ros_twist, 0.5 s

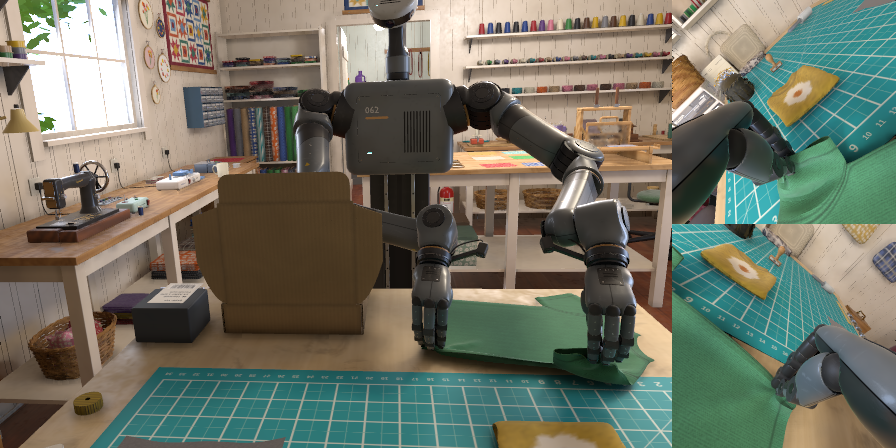R 639 68 32, 13 -2 -99, 97 -18 13, 0, tips 14 44 123, 23 47 124, 6 52 127, -13 48 121. L 736 306 64, 14 -2 -99, -97 17 -14, 0, tips 16 -39 124, 24 -51 125, 6 -51 127, -13 -47 121. Base. Camera 1509 7 470, -96 -13 -24, -12 99 -4

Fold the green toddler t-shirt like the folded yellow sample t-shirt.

right_twist: {linear: {x: -0.024, y: 0.003, z: 0.019}, angular: {x: -0.04, y: -0.17, z: 0.00}}
right_gripper: {position: 0.000}
right_thumb: {thumb_x: 0.000, thumb_y: 0.000, thumb_z: 0.000}
right_index: {index_x: 0.000, index_y: 0.000, index_z: 0.000}
right_middle: {middle_x: 0.000, middle_y: 0.000, middle_z: 0.000}
right_ring: {ring_x: 0.000, ring_y: 0.000, ring_z: 0.000}
left_twist: {linear: {x: -0.061, y: 0.012, z: 0.045}, angular: {x: -0.03, y: -0.17, z: -0.01}}
left_gripper: {position: 0.000}
left_thumb: {thumb_x: 0.000, thumb_y: 0.000, thumb_z: 0.000}
left_index: {index_x: 0.000, index_y: 0.000, index_z: 0.000}
left_middle: {middle_x: 0.000, middle_y: 0.000, middle_z: 0.000}
left_ring: {ring_x: 0.000, ring_y: 0.000, ring_z: 0.000}
cmd_vel: {linear: {x: 0.000, y: 0.000}, angular: {z: 0.000}}
